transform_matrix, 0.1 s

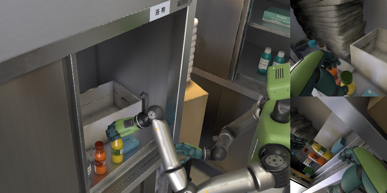R 456 106 1065, 58 81 -3, 81 -58 0, 77, tips 15 1 124, 21 93 125, 4 93 125, -13 93 122, -28 95 107. L 704 201 1225, 38 -30 -87, -80 -59 -14, 58, tips 15 -10 124, 21 -83 126, 4 -84 126, -13 -84 121, -27 -85 110. Camera 312 1168 2151, 22 -79 -58, -95 -30 3
right matrix: 0.017 0.811 0.584 0.456 0.028 -0.585 0.811 0.106 0.999 0.002 -0.033 1.065; gripper: 0.077; thumb: 0.015 0.001 0.124; index: 0.021 0.093 0.125; middle: 0.004 0.093 0.125; ring: -0.013 0.093 0.122; little: -0.028 0.095 0.107
left matrix: 0.471 -0.797 0.378 0.704 -0.750 -0.588 -0.302 0.201 0.463 -0.141 -0.875 1.225; gripper: 0.058; thumb: 0.015 -0.010 0.124; index: 0.021 -0.083 0.126; middle: 0.004 -0.084 0.126; ring: -0.013 -0.084 0.121; little: -0.027 -0.085 0.110

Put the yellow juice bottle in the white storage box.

right matrix: 0.018 0.811 0.584 0.456 0.028 -0.585 0.811 0.107 0.999 0.002 -0.033 1.065; thumb: 0.015 0.000 0.124; middle: 0.005 0.093 0.125; little: -0.028 0.095 0.108
left matrix: 0.477 -0.797 0.370 0.708 -0.749 -0.589 -0.304 0.194 0.461 -0.132 -0.878 1.209; gripper: 0.052; thumb: 0.015 -0.012 0.124; index: 0.021 -0.081 0.126; middle: 0.004 -0.081 0.126; ring: -0.013 -0.082 0.121; little: -0.027 -0.084 0.110
